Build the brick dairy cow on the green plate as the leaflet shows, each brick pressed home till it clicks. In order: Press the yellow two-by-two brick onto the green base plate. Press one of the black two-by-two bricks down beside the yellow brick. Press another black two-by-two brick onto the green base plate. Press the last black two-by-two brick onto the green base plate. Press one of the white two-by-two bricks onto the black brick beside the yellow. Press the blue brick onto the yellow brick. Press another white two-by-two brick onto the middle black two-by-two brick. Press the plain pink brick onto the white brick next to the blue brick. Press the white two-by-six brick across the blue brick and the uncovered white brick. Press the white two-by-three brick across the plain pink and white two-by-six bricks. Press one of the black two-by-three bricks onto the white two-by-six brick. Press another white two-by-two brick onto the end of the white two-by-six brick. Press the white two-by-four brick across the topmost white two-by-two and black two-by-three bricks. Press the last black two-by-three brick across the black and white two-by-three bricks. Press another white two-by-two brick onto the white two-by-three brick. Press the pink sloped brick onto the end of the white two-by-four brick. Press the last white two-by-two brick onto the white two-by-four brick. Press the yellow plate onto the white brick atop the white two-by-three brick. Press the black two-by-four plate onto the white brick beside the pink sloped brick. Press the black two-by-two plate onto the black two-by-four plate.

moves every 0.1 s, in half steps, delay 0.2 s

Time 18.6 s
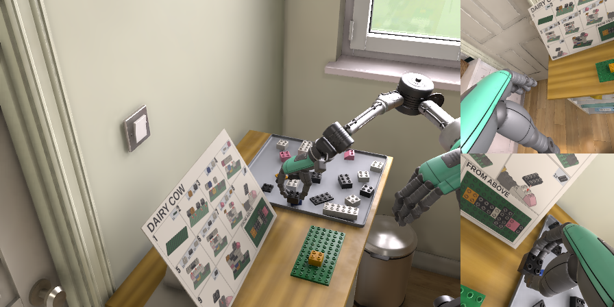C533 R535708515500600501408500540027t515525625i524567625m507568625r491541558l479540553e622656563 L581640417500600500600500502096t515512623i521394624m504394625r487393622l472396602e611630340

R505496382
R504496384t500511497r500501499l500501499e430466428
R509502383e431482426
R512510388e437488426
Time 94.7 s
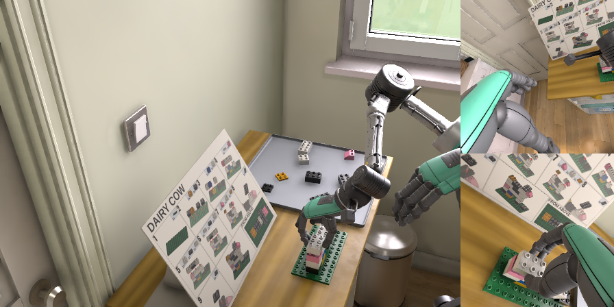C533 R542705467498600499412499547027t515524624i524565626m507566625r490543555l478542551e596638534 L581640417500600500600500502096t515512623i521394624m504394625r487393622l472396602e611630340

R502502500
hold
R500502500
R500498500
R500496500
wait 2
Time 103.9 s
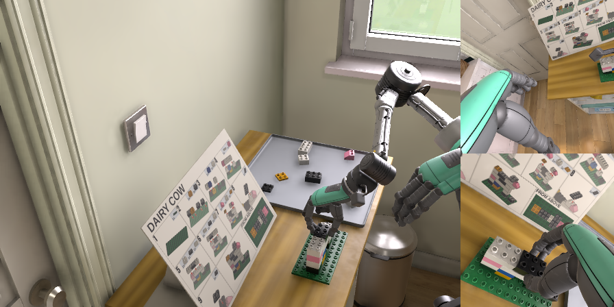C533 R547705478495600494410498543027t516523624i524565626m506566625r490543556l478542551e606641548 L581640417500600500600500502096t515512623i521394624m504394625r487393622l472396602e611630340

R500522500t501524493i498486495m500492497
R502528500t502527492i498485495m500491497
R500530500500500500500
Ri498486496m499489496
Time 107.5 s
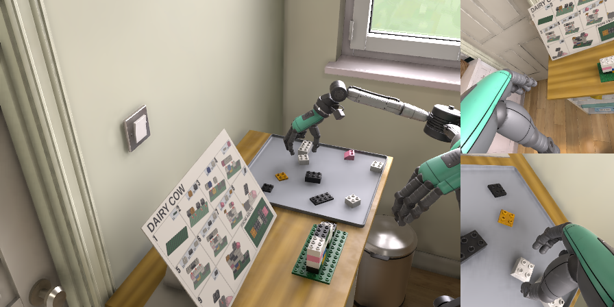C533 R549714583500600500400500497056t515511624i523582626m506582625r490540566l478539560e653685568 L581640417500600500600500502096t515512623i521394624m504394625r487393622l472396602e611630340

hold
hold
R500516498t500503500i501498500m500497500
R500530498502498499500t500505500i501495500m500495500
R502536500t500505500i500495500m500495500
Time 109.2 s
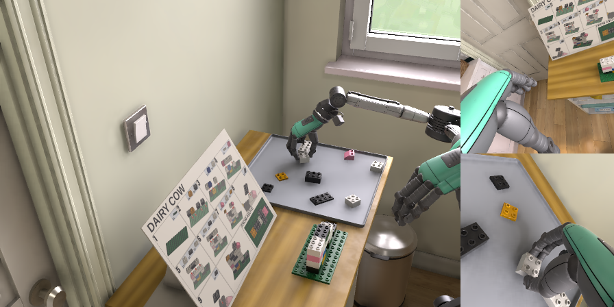C533 R549717583501600501400501496029t515522625i524565626m506566626r490540566l478539560e654685568 L581640417500600500600500502096t515512623i521394624m504394625r487393622l472396602e611629340

R504462404500514500500r500500497l501500497
R505476392500516500500r500500497
R503482390498516500500i499493498l501500497
R501484389498518500500r500500497
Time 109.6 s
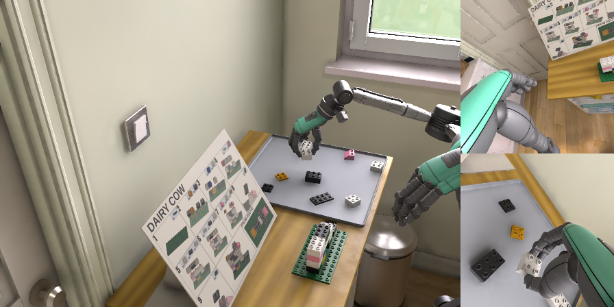C533 R550708569501600501400501502027t515523624i524565626m507566625r490540563l479539557e654685568 L581640417500600500600500502096t515512623i521394624m504394625r487393622l472396602e611630340

R501484389498518500500
R504482388500518500500r500501497l500500498
R504484388500518500500
R504484388498518500500
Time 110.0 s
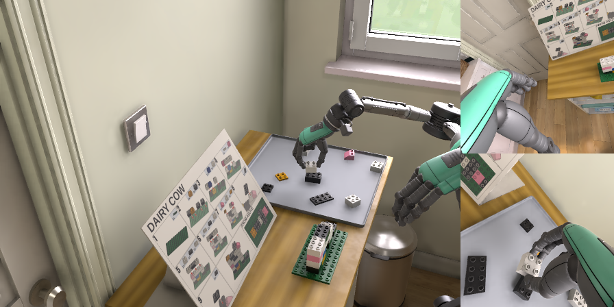C533 R550704546501600501401500515027t515523624i524565626m507566625r490540560l480539554e651682569 L581640417500600500600500502096t515512623i521394624m504394625r487393622l472396602e611630340

R501484389498518500500i499494498r499501499l500501499
R501482389498518500500
R504482388498518500500e420410475
R504486386498518500500r500501499l500501499e416414466
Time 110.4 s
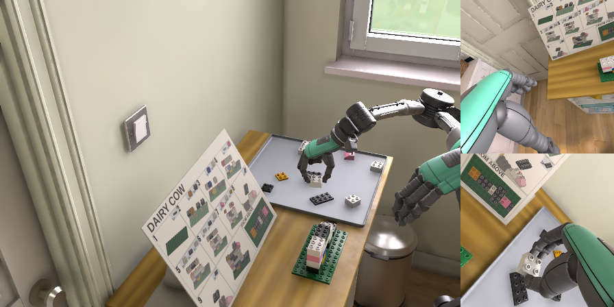C533 R551701524501600501404500527027t515523624i524565626m507566625r490541557l479539553e641670569 L581640417500600500600500502096t515512623i521394624m504394625r487393622l472396602e611630340

R504490388498516500500
R503500398498512501500
R502510412498508501500
R501524443
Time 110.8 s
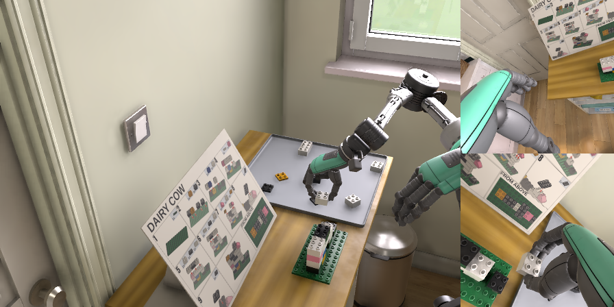C533 R552699501501600501408501539027t515523624i524565625m507566625r490542556l478541552e623652562 L581640417500600500600500502096t515512623i521394624m504394625r487393622l472396602e611629340

R500528473
R501522496
hold
hold
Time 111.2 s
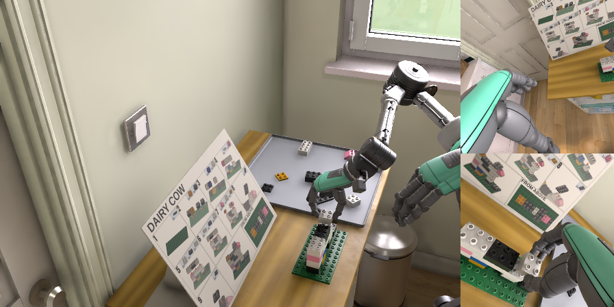C533 R552703489500600500409500542027t515523624i524565625m507566625r490542556l478541551e613644554 L581640417500600500600500502096t515512623i521394624m504394625r487393622l472396602e611630340

hold
R499500494503504497500
R501502488503506497500t502512498m499494498r500501499l500501499
R500504490503506497500
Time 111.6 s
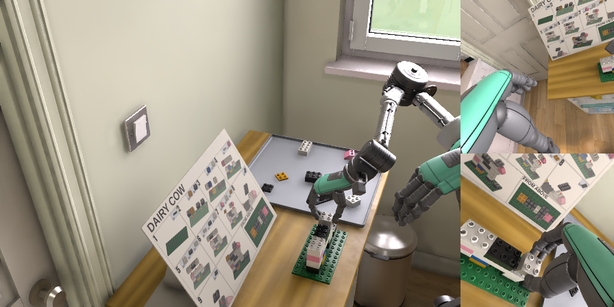C533 R552704489500600500409500542027t515523624i524565625m507566625r490542556l478541551e613645555 L581640417500600500600500502096t515512623i521394624m504394625r487393622l472396602e611630340

R499504496
R500508500
R500510500
hold
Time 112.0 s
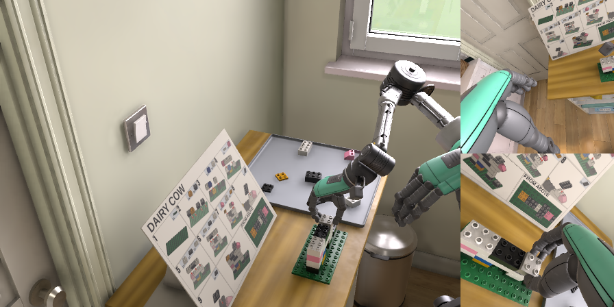C533 R552704487503600502411502545027t515523625i524565625m506565625r490543555l478542551e610643552 L581640417500600500600500502096t515512623i521394624m504394625r487393622l472396602e611630340

hold
hold
R500510502t502519495i499491498m500492497r500500501l501500501
R500518502t503526492i498488497m500489496
R502524500t503527491i498488496m500489495e493514503
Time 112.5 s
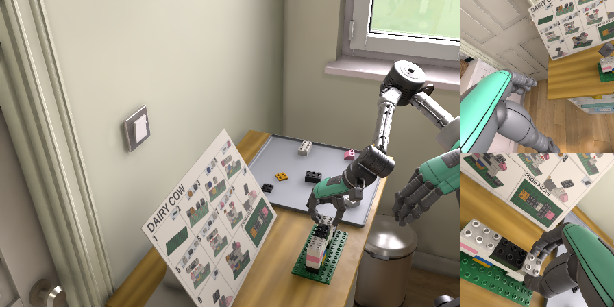C533 R552705487503600502411502545027t515523625i524565625m506565625r490543555l478542551e610643552 L581640417500600500600500502096t515512623i521394624m504394625r487393622l472396602e611630340

R500524500t503526492
R500524502i499487496r500500499
hold
hold
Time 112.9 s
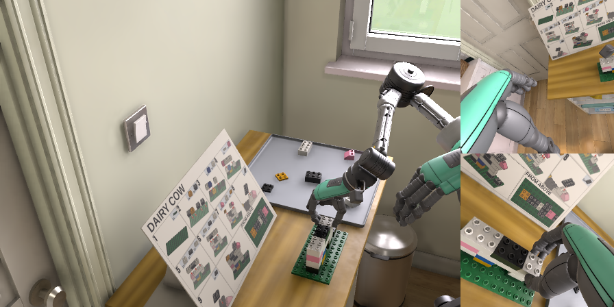C533 R552707487502600502411501545026t515524624i523565625m507565624r490543556l478542551e610644552 L582640417500600500600500502096t515512623i521394624m504394625r487393622l472396602e611630340

R501512502t501513497i499494498m499494498
R502502500t499500500i499500500m500499500r500500501
R502502500t500499500i499501500m500501500
R502500500t500499500i500501500m500501500
R502484500t500499500i500502500m500502500
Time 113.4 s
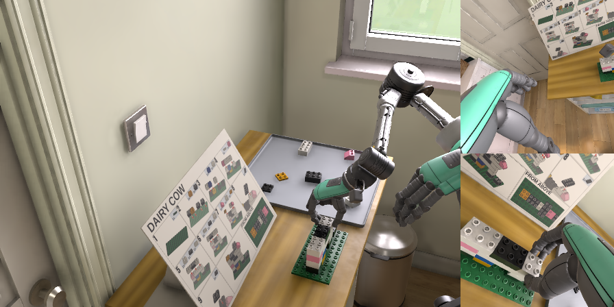C533 R552707487502600501411501545027t515523624i524565625m506565624r490543556l478542551e610644552 L581640417500600500600500502096t515512623i521394624m504394625r487393622l472396602e611630340

R501466506t500498500i500503500m500503500
R499456531t500492500i500510500m500510500r500498502l500499501
R500462562t500489500i500514500m500514501r500497504l501498505
R501480591t500492500i500512500r500499506l500499503
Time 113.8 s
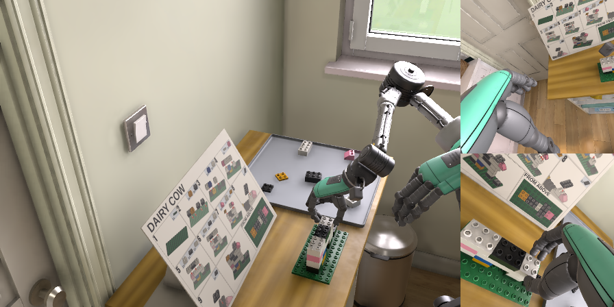C533 R552704488503600502411501545032t515521624i524568625m507568624r490543557l478542552e611643552 L581640417500600500600500502096t515512623i521394624m504394625r487393622l472396602e611630340

R502498607t500497500r500500505l500499502
R502510615500498502500m500502500l500498503
R500512615r500500502
R500514615r500500502
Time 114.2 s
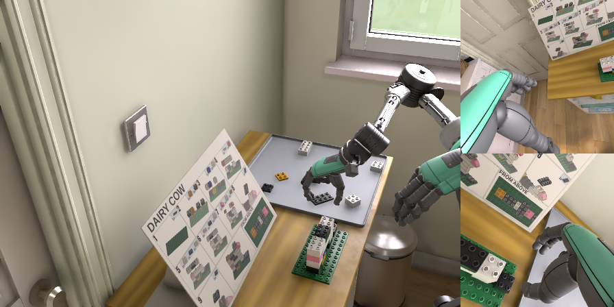C533 R552699504503600501411502545056t515511624i524582625m507581625r490540563l478540555e623651562 L581640417500600500600500502096t515512623i521394624m504394625r487393622l472396602e611630340

R502512613l501500501
R502514613l500501501
R502512613502498500500e560566506
R502514613l500501501e552558498
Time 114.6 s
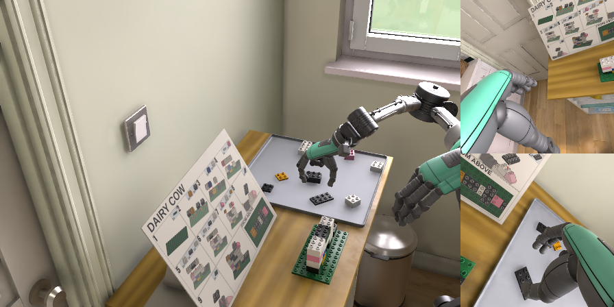C533 R552702527502600501410501544056t515511624i524582625m507582625r490540565l479538558e639669569 L581640417500600500600500502096t515512623i521394624m504394625r487393622l472396602e611630340

R502514613e546546496
R500512613500500502500
R502516613
R500512613500498502500
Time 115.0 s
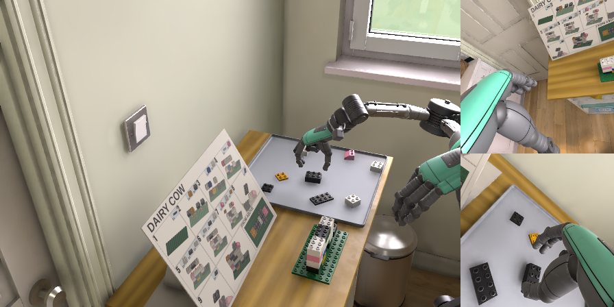C533 R552704550501600501410501543056t515511624i524582625m507582625r490540566l479539559e650681569 L581640417500600500600500502096t515512623i521394624m504394625r487393622l472396602e611629340

R501512611
R501512611
R501514609e504496501
R501518603
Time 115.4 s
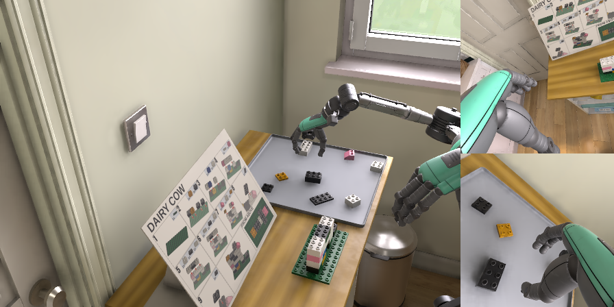C533 R552707573501600500409501542056t515511624i524582625m507582625r490540566l479539559e655687568 L581640417500600500600500502096t515512623i521394624m504394625r487393622l472396602e611629340

R501522591502498500500
R500522564
R500524537
R500516516
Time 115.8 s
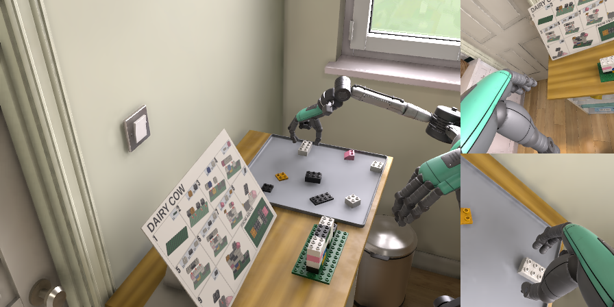C533 R553711594501600500409501542056t515511624i524582625m507582625r490540566l479539559e654686568 L581640417500600500600500502096t515512623i521394624m504394625r487393622l472396602e611630340

hold
hold
hold
hold
